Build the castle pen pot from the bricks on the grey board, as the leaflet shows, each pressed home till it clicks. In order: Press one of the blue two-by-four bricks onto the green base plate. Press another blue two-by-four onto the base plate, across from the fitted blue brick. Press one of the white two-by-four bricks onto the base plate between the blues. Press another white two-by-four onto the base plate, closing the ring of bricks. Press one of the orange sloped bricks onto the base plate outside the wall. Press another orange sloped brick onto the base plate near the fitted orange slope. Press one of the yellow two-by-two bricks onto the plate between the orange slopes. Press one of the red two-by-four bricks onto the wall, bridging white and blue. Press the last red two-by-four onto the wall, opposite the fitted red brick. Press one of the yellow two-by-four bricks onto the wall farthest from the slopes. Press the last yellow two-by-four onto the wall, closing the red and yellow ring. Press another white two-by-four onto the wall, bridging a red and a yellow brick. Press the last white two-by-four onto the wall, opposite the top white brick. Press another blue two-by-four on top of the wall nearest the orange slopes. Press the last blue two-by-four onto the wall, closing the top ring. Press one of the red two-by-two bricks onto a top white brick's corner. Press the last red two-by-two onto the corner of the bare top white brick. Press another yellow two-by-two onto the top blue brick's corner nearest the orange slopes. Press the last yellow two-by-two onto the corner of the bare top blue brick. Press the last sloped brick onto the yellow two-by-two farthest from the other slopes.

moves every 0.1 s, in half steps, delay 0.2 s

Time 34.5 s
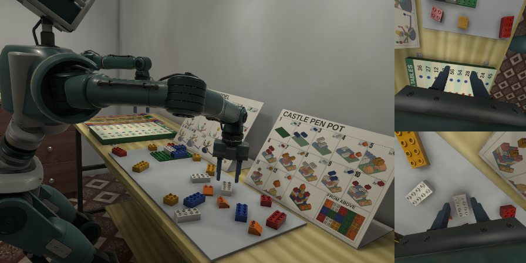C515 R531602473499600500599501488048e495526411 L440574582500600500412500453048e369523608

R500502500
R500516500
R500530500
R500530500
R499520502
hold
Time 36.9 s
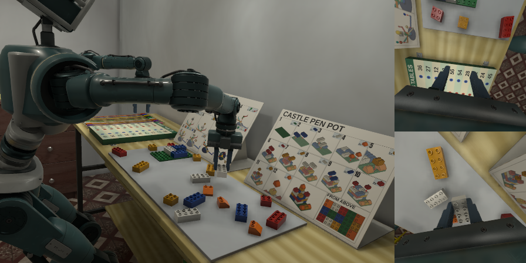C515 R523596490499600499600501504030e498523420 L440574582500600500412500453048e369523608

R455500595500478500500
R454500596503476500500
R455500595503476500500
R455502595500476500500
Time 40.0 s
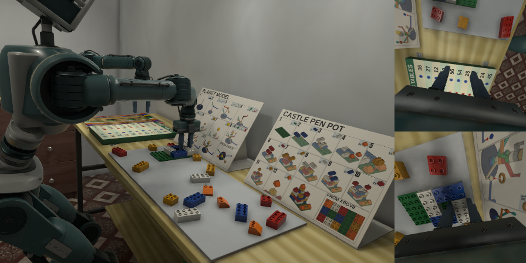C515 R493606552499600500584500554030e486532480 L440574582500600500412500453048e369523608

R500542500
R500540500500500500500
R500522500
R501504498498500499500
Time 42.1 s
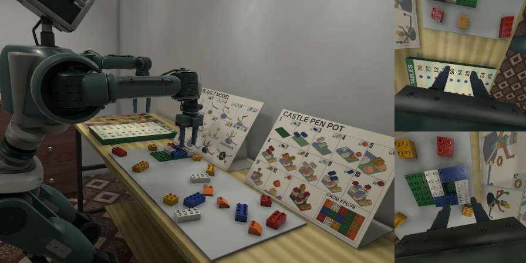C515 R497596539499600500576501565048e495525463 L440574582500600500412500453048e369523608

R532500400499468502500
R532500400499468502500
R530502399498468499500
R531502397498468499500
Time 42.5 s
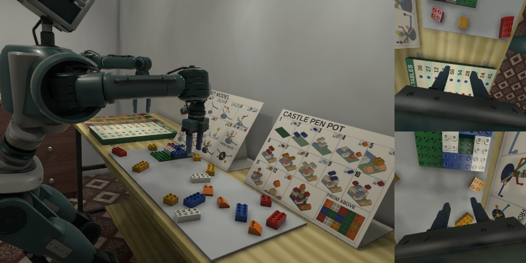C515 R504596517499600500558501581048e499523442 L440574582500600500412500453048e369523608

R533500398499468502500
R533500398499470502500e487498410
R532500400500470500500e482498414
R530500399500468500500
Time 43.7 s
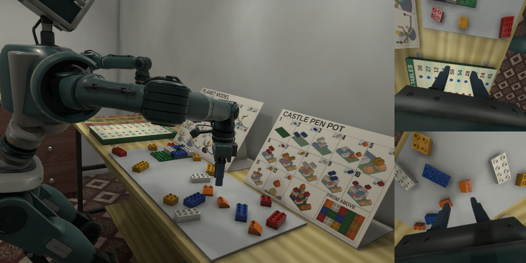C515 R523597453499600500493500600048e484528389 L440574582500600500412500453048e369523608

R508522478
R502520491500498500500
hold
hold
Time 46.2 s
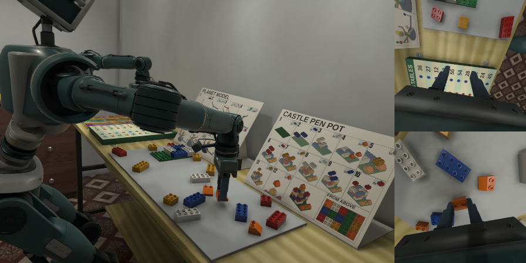C515 R522599451499600500502500600030e483528388 L440574582500600500412500453048e369523608

R441490589500572500500
R439498592500576500500
R439500592500576500500e536488567
R438500594500578500500e535486574
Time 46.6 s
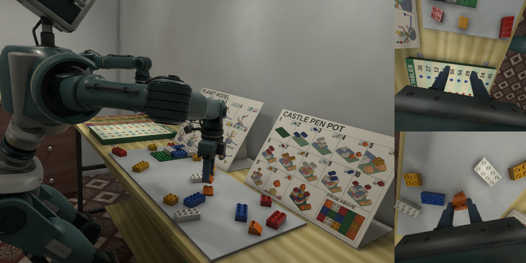C515 R511597468499600499546501589030e490526398 L440574582500600500412500453048e369523608

R438500594502578501500e531490579
R440500590502576501500e526490582
R439500592500578500500
R439498592501578498500
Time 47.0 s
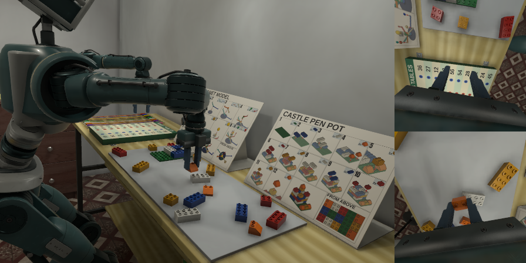C515 R496597490499600499589502545030e497524415 L440574582500600500412500453048e369523608

R438500594500578500500
R439500592502576501500
R439500592502578501500e497494603
R439500592500578500500
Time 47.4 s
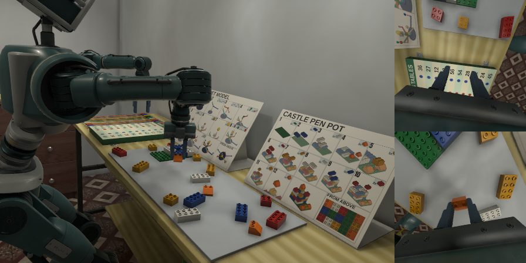C515 R485597508499600499600501497030e499523437 L440574582500600500412500453048e369523608

R441500593500576500500
R441502593500576500500
R445504584501572498500
R450508572501562498500
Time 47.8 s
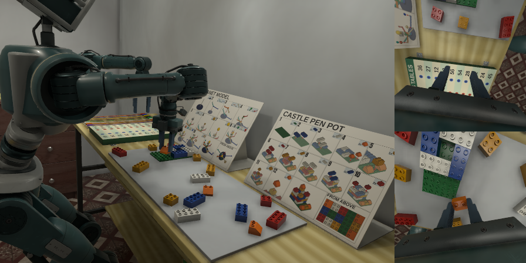C515 R472597528499600499582500443030e496523459 L440574582500600500412500453048e369523608

R462514557502546501500
R477522538502532501500
R488524521500518500500
R494520508500508500500
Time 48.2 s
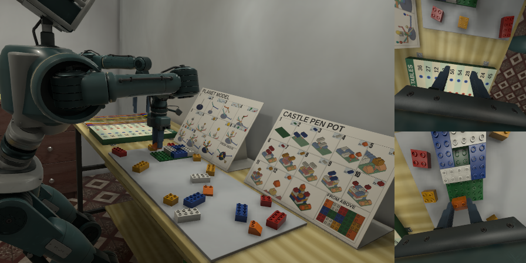C515 R464600540499600499557500418030e491525473 L440574582500600500412500453048e369523608

R499514502
R501508498
hold
hold
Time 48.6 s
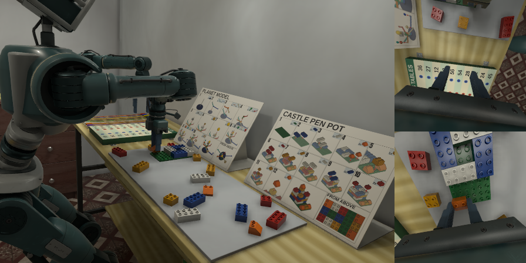C515 R463603541499600499554500416030e490527474 L440574582500600500412500453048e369523608

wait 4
R497506503
R496510505501498498500
R497512503
R499512502500500500500
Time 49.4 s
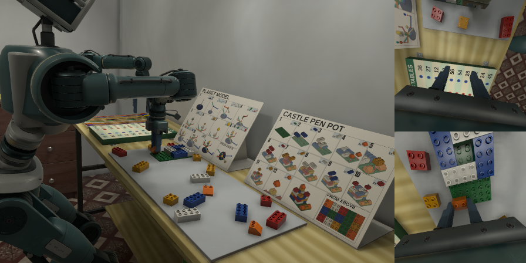C515 R463605542499600500554500416030e490528475 L440574582500600500412500453048e369523608

R499516502
R500524500
R500530500
R500534500
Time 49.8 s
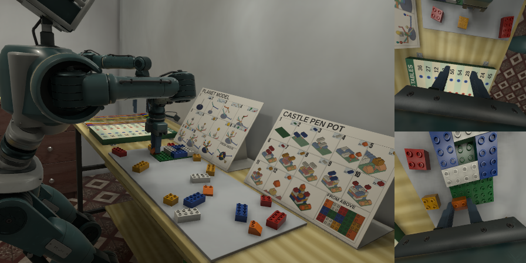C515 R462606542500600500554500416030e489529475 L440574582500600500412500453048e369523608

R500536500
R500534500
R500520500
R500506500
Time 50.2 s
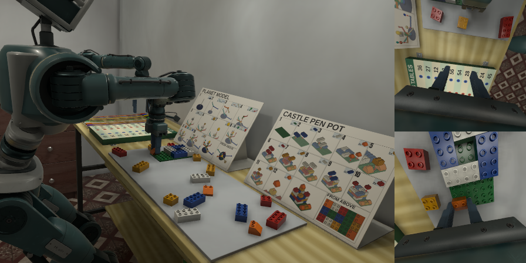C515 R462606542500600500554500416030e489529475 L440574582500600500412500453048e369523608

R500502500
hold
hold
hold
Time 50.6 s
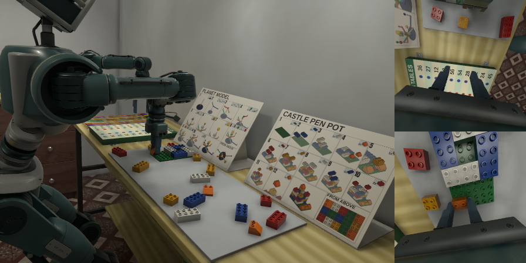C515 R462606542500600500554500416030e489529475 L440574582500600500412500453048e369523608

R500502500500500500518
hold
hold
hold
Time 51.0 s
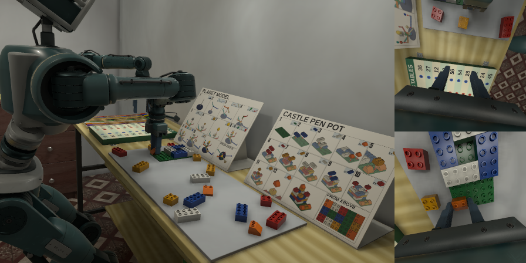C515 R462606542500600499554500416043e489529475 L440574582500600500412500453048e369523608

R499496502
R499480502
R503462497500498500500
R517456475500492500500
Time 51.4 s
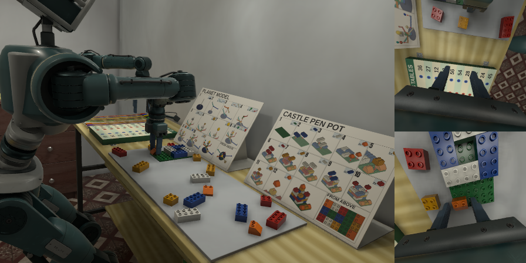C515 R462605542500600500554500416048e489528475 L440574582500600500412500453048e369523608

R534458448500482500500
R552472426500474500500e533474421
R560488412500470500500e534482404
R562498406500466500500
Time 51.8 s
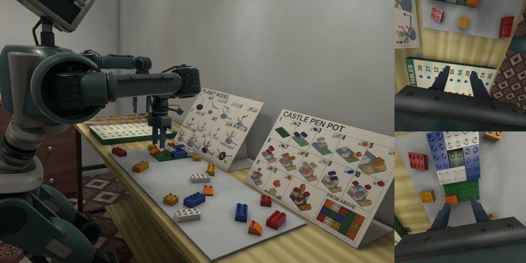C515 R469596532500600500564500423048e494522464 L440574582500600500412500453048e369523608

R565500406500466500500
R564500408497466500500
R562500406497466500500
R564500405498466499500
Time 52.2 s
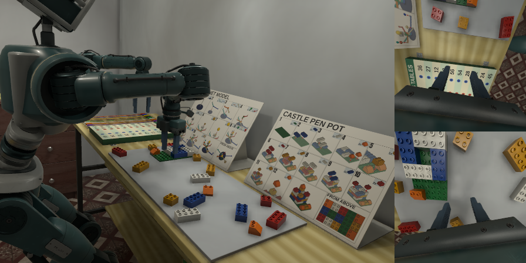C515 R483596512499600500581500441048e499522441 L440574582500600500412500453048e369523608

R565502406500466500500e491500396
R564502408500466500500e484498405
R564500408498466499500
R564500405498466499500
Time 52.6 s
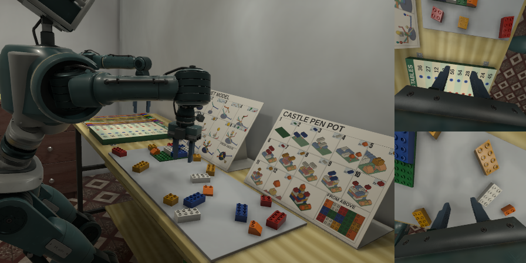C515 R498596489499600500594501466048e497522419 L440574582500600500412500453048e369523608

R562500406500466500500
R556504417499470502500
R550508428498474499500
R539514444498478499500
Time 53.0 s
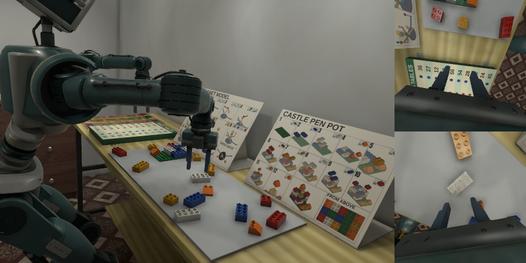C515 R510596471499600500599501489048e491525401 L440574582500600500412500453048e369523608

R528520459500484500500
R516522477500492500500
R506520492
R503512500
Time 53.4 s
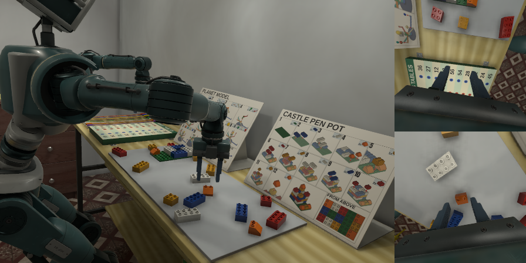C515 R515600463499600500600501499048e488527396 L440574582500600500412500453048e369523608

R500504500
hold
hold
R499516502
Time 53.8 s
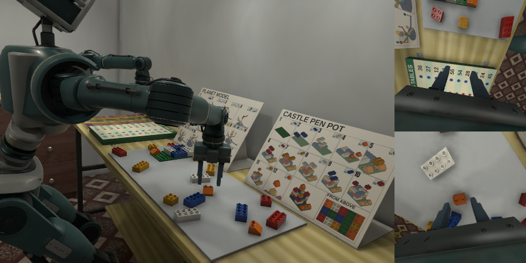C515 R516602463499600500600501499048e488528396 L440574582500600500412500453048e369523608

R499532502e505500509
R500532500
R502520501
R500510500
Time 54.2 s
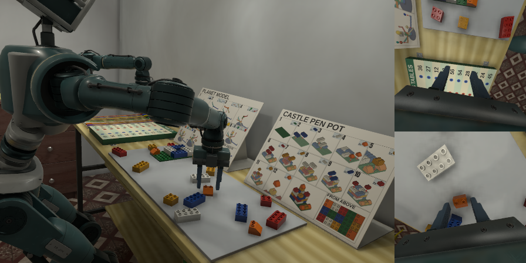C515 R515606463499600500600501499048e489528397 L440574582500600500412500453048e369523608

hold
hold
R500500500500502500460
R500500500500502500460
R500500500500500500460
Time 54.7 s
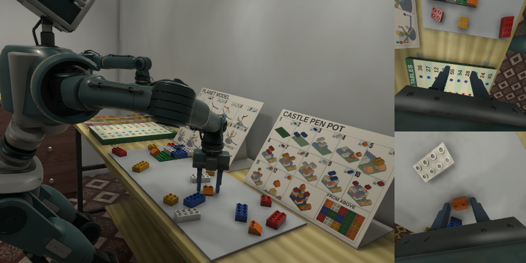C515 R515608463499600500600501499048e489528397 L440574582500600500412500453048e369523608

R500500500500500500462
hold
hold
R500496500 L503502500
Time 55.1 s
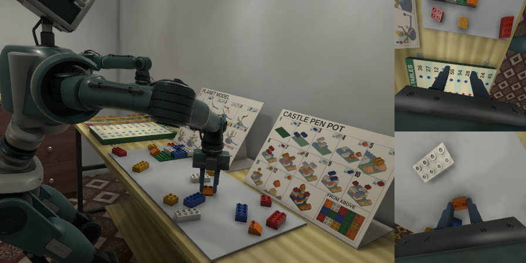C515 R515608463499600500600501498030e489528397 L440574582500600500412500453048e369523608

R497482503500502500500 L515510497
R493466512500506500500 L532520495
R478460534500514500500 L552532490
R462462557499522502500 L567542487
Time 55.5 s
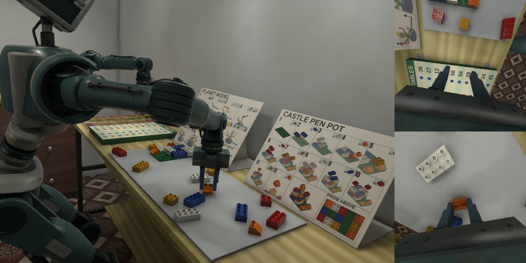C515 R514603465499600500600501494030e489527397 L445577581500600500412500453048e373524608

R450476575499530502500 L570550487
R442490585500536500500 L570552489
R440498588500538500500e528488577 L571538488
R439498589500540500500e526488582 L572524486
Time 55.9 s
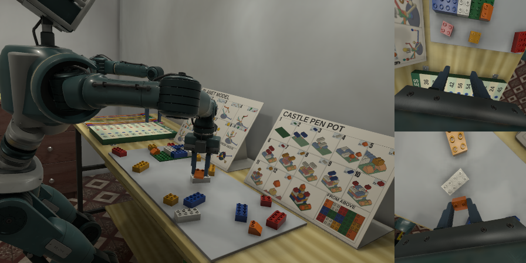C515 R505598479499600499597501475030e494525407 L458586579499600500412500453048e387528604

R439500589500540500500e522492587 L560520489
R440502588500538500500e517494588 L542524493
R441500589502538501500e510496593 L524524496
R440500590502538501500 L508520499
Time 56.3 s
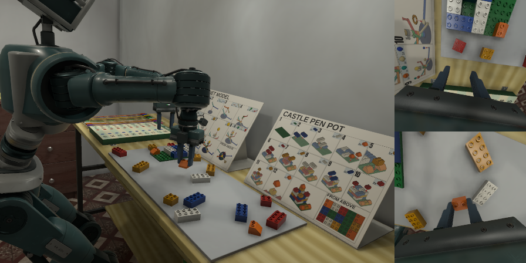C515 R492598498499600499586500449030e499523426 L471591576500600500412500453048e399530598

R439500589500538500500 L502510501
R440500588501538498500
R449504577501534498500
R457508563500528500500
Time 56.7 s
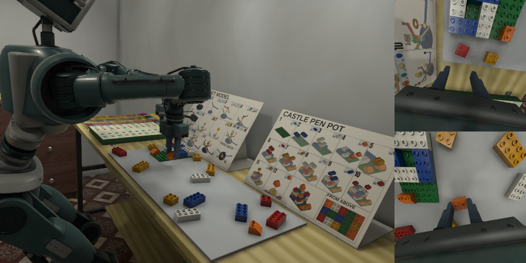C515 R478599519500600499566500425030e499523448 L472594576500600500412500453048e400532597

R468512546502520501500
R478516534502514501500
R488516518500508500500
R495514506
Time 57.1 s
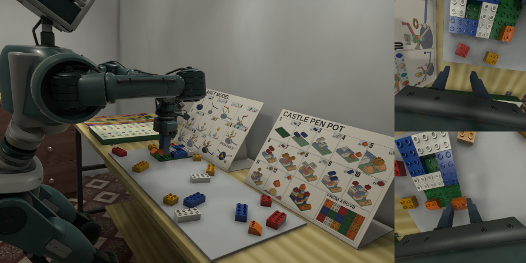C515 R472602528499600499555500416030e496525460 L472594576500600500412500453048e400532597

R500510500
R501506498
hold
hold
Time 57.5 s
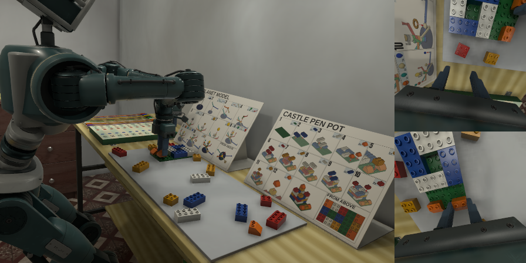C515 R471603529500600499554499416030e496527461 L472594576500600500412500453048e400532598

R500500500
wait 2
R500506500
R498510499
R500512497
R500512500
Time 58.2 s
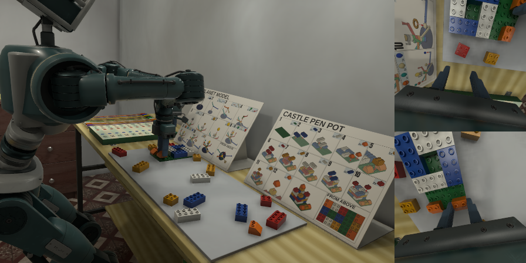C515 R471605529500600499554499416030e496527461 L472594576500600500412500453048e400532598

R500516500
R500524500503500500500
R500530500e498506506
R500534500e499512504
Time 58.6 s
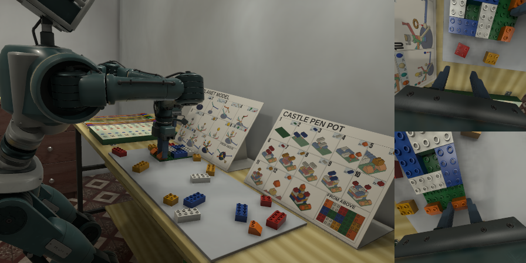C515 R471606529500600500554500416030e496528461 L472594576500600500412500453048e400532598

Re499516504
hold
R500518500
R500504500
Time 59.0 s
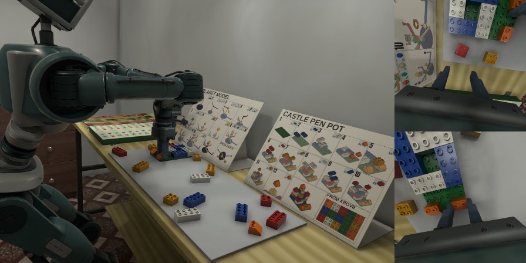C515 R471606529500600500554500416030e495527462 L472594576500600501412500453048e400532597

R500502500
hold
hold
hold
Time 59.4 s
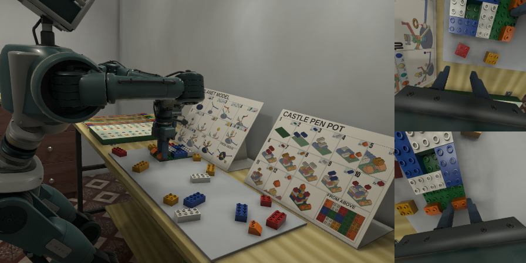C515 R471606529500600500554500416030e496527461 L472594576500600500412500453048e400532598

R500502500500500500518
hold
hold
hold
R500496500 L498502499
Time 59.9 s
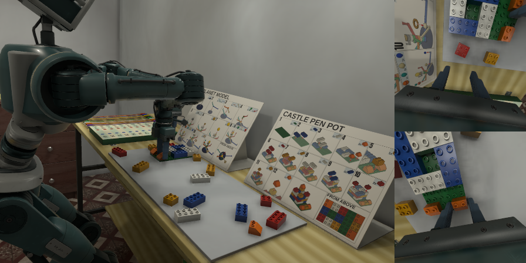C515 R471606528500600500554500416046e496527462 L472594576500600500412500453048e400532598

R500482500 L492506488
R503466497 L482510475
R520460478500498500500 L470514461
R541466456499496502500 L462518449
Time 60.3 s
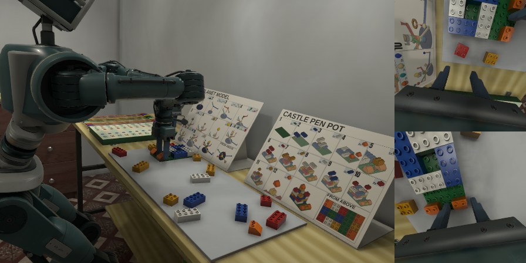C515 R471604528500600500554500416048e496525461 L471595574500600500412500453048e399532598

R557478435499494502500 L460518445
R566490425500492500500 L463512450
R569498420500492500500 L470510458
R571502421500492500500 L476512466
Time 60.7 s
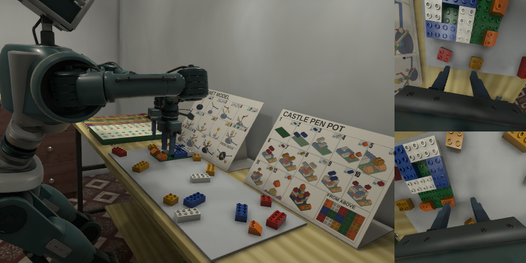C515 R481598518499600500557500418048e499523445 L463598564500600500412500453048e396534599

R572502420498492499500 L485516480
R569500420498492499500 L493516492
R569500420500492500500e489498422
R571500421500492500500 L501502498e504496498
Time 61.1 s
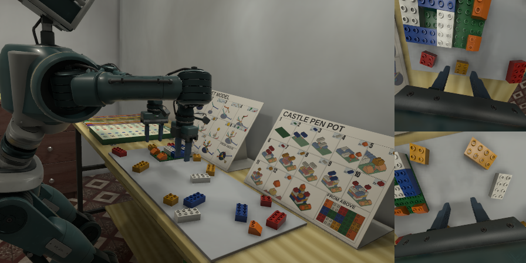C515 R497598498499600500563500422048e499524426 L458601558500600500412500453048e396536600

R571500421500492500500 Le504494498
R571500421498492499500 L500500500
R571500421498492499500
R571500421498492499500
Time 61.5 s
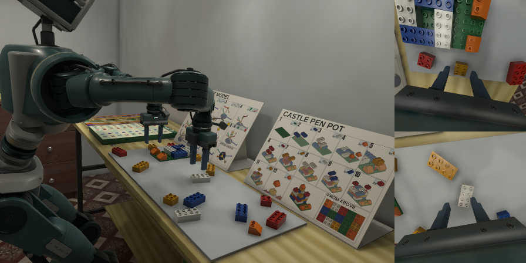C515 R512598481499600500567501426048e495524411 L458602558500600500412500453048e396535599

R569502420500492500500
R568502421500492500500
R571500421500492500500
R570500423498492499500
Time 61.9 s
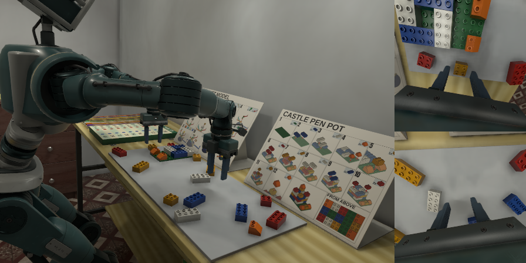C515 R526598466499600500571501430048e491526401 L458602558500600500412500453048e396535599

R568500421498492499500
R569500420498492499500e495500491
R570500423500492500500e498500499
R569500424500492500500e502504504
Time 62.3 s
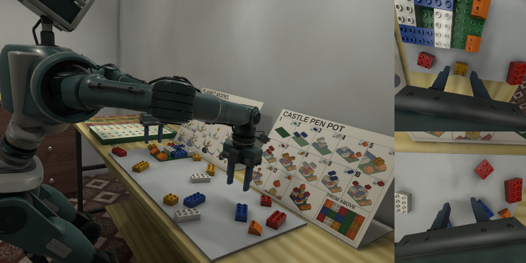C515 R541598450499600500575501434048e489527397 L458602558500600500412500453048e396535599

R564502430498492499500e506504512
R554504439498494499500
R544508451498496499500
R533514462500496500500
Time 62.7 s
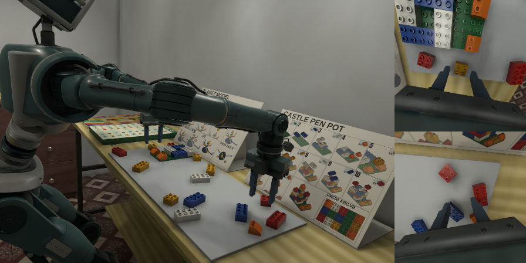C515 R555598434499600500579501438048e491528400 L458602558500600500412500453048e396536599

R519518479
R510516490
R504508498
R500504500
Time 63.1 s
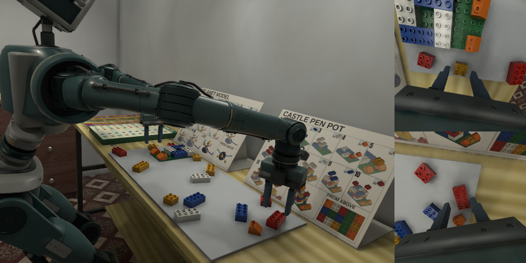C515 R561601427498600500580501440048e492530403 L458602558500600500412500453048e396535599

hold
hold
L500516500
L499532502
